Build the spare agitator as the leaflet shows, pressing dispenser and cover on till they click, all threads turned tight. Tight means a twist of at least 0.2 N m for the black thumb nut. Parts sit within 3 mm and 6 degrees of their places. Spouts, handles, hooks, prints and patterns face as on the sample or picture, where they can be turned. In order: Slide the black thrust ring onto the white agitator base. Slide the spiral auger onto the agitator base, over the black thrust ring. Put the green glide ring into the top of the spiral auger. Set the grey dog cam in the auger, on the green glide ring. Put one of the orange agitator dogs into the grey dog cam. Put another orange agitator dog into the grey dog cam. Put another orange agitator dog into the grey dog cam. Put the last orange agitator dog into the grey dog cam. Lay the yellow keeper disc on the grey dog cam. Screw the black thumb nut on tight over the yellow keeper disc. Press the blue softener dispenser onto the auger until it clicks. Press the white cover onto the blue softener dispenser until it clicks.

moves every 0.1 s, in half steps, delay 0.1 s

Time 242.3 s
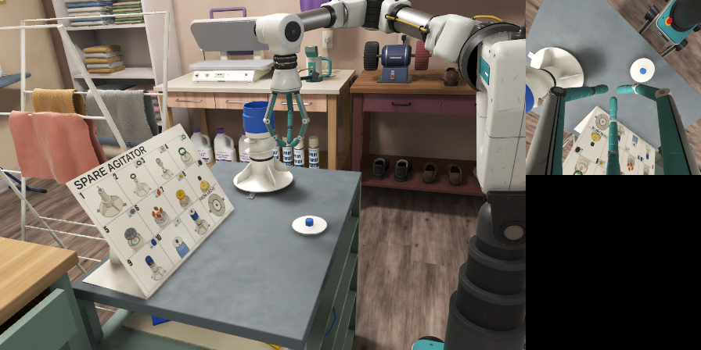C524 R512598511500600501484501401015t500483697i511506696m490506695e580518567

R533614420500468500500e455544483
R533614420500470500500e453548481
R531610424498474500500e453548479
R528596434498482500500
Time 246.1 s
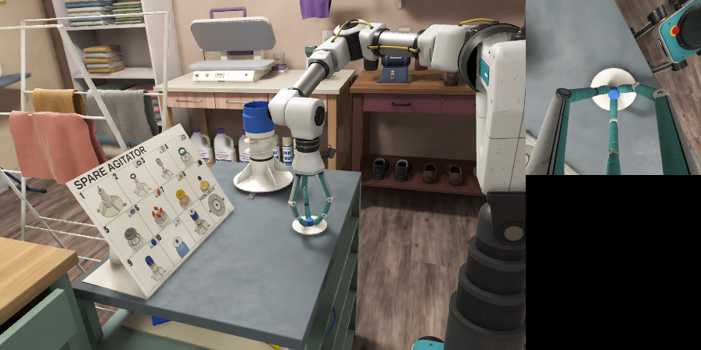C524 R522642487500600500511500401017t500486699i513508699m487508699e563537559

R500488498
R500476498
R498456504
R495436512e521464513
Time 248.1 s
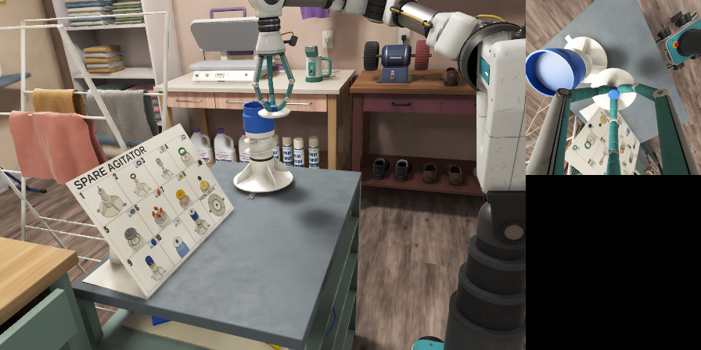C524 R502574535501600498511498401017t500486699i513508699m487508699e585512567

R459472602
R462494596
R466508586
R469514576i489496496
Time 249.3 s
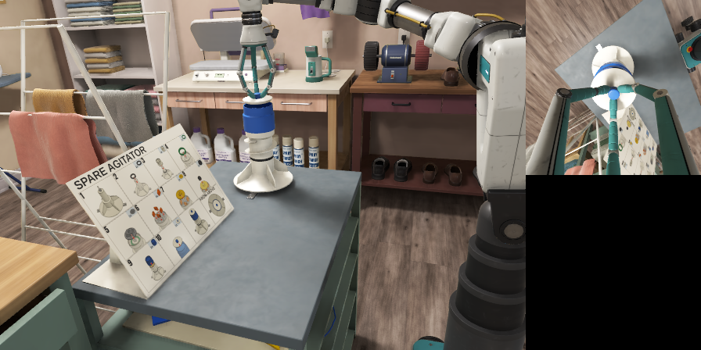C524 R491572563500600499511499401017t500487699i513508699m486508699e579513565

R500498496
R502502496502500502500
R502506494
R502510496m512494496
R502510496
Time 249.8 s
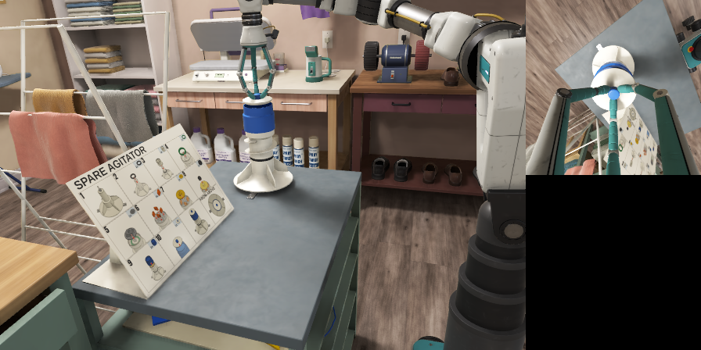C524 R491573563500600500511500401017t500487699i513508699m486508699e580513565

R500512496
R500512496
R502512496
R502512496
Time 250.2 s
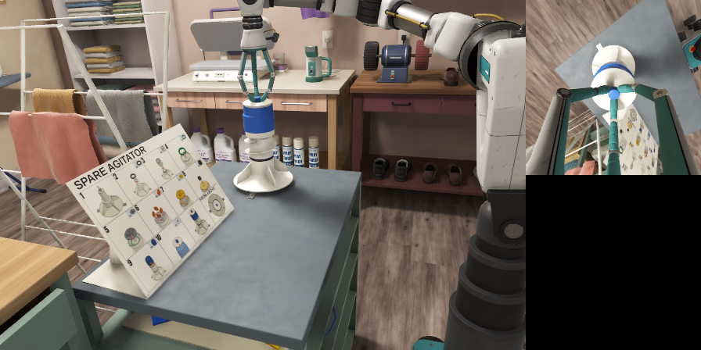C524 R491576563500600500511500401017t500487699i513508699m487509699e580515566

R502512496
R502514496i489494496m512492496
R500518498t500510497i488493495m513491495
R500522498t500511496i486493495m515491494
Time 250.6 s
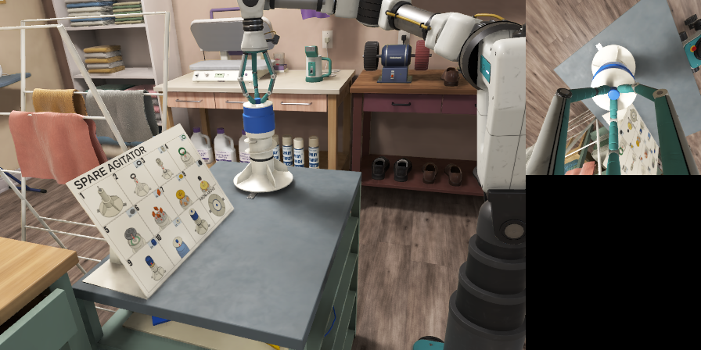C524 R491577562499600500511500401017t500487699i513508699m487508699e580515566

R500526498t500512496
R500530498
R500534500i486492495
R500534500m515491495
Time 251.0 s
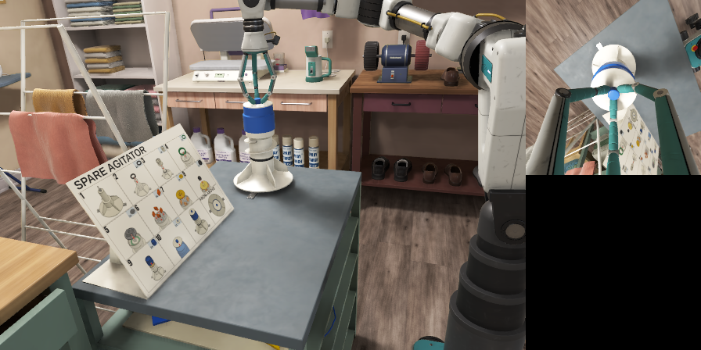C524 R491577562498600500511500401016t500486699i513507698m487508698e580515566

R500534498
hold
R498500500500500500500
R500500500500500498500
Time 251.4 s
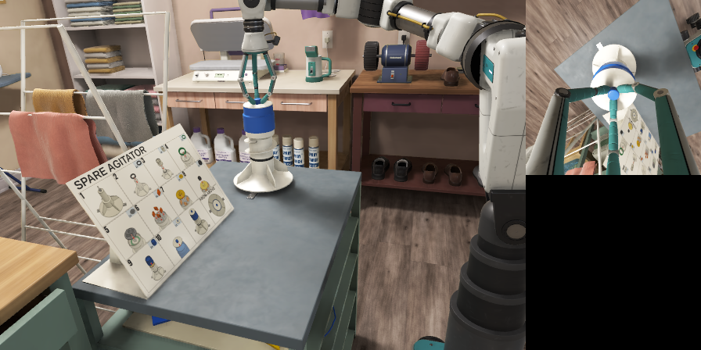C524 R491577562498600500511500401016t500486698i513507698m487508698e580516566

hold
R502502498
hold
hold
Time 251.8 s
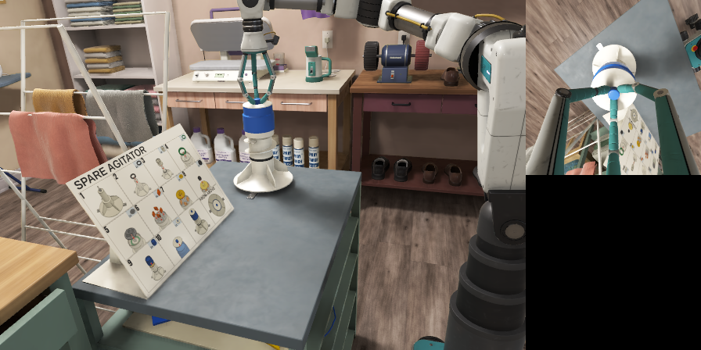C524 R490577563499600500511500401016t500487699i513507698m487508699e580515566

R504498496500500498500
R506496496500500496500m515490494
R504494496
hold
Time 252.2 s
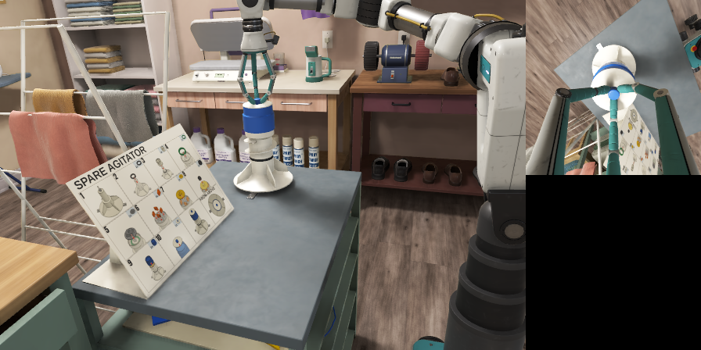C524 R491577563500600500511500401016t500487699i513507698m487508699e580515566

Rt500508498i490494497m511493497
hold
Rm511493496
hold
Rt500504499i495497498m506496498
Rt500501500i499500500m500500501
Rt500499500i501501500m499501500
Rt500498500i501501500m499501500
Ri502501499m498501499
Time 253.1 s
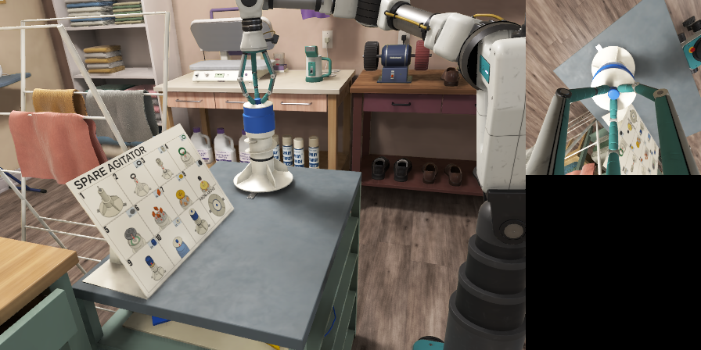C524 R491576562501600500511500401020t500485700i514508699m485509700e579515566

Rt500498500i502501500
Rt500492500i506504500m494503500
Ri505503501
hold
Ri502501500
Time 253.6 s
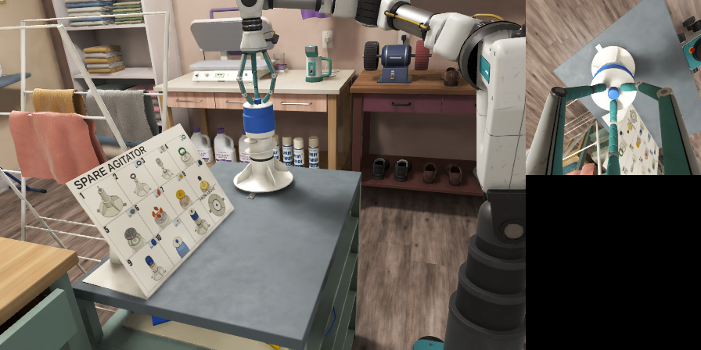C524 R491576562501600500511500401033t500477700i519511699m480512700e579515566

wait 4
R502494498t500498500i501501500m498501500
R502488498
R502474498t500495500i504502500m496502500
R502462496t500494500i505503500m495502500
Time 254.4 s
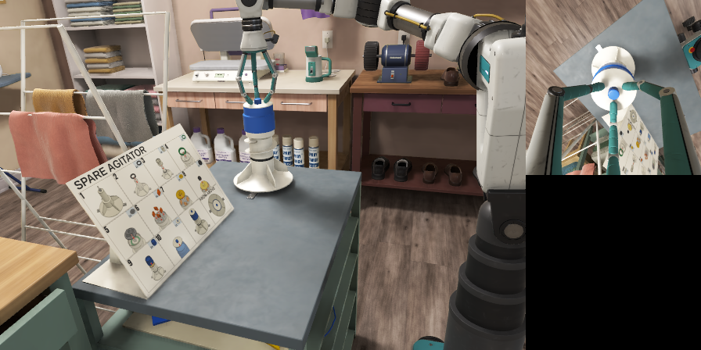C524 R491576563501600500511500401040t500474700i522513699m477514700e579514565

R502444496i504502500
R502426496t500493500i507504500m494504500
R502416498i505503500
R500416496
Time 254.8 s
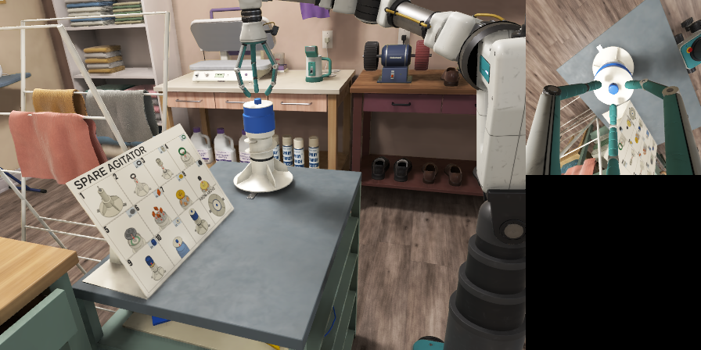C524 R491569563501600500511500401052t500467700i528516699m472516700e579512564

R500430496
R500448496500500500500
R502466498
hold
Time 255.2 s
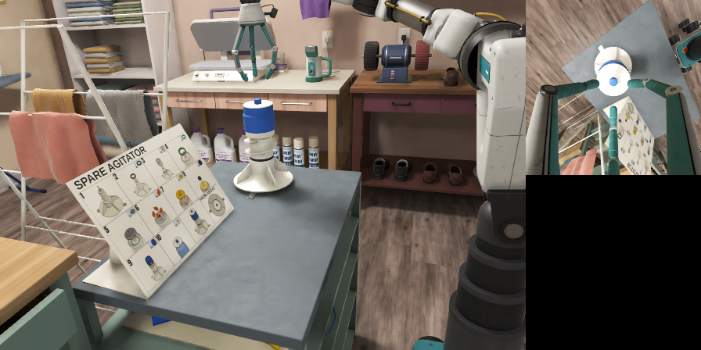C524 R491557563501600500511500401060t500464700i531518699m469518700e577507562

hold
hold
hold
hold
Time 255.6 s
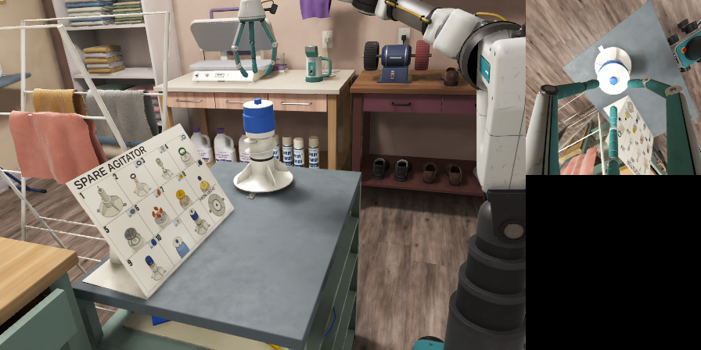C524 R491555563501600500511500401060t500464700i531518699m469518700e577506561

hold
hold
hold
hold
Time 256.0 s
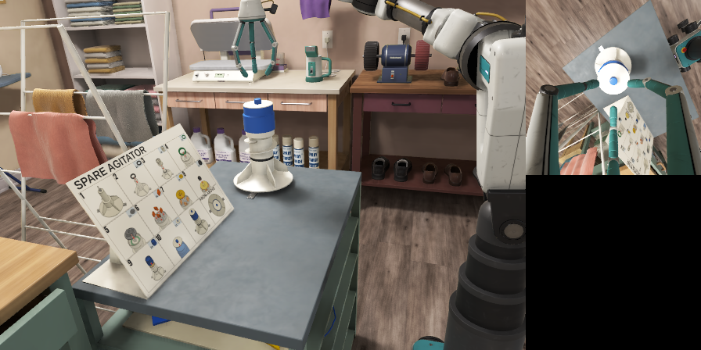C524 R491555563501600500511500401060t500464700i531518699m469518700e577506561

hold
hold
hold
hold
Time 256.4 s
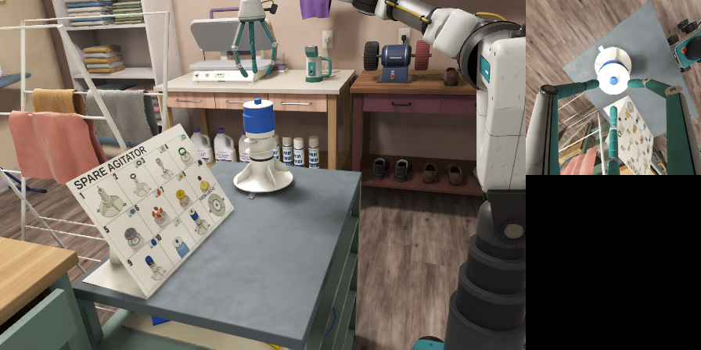C524 R491555563501600500511500401060t500464700i531518699m469518700e577506561

done
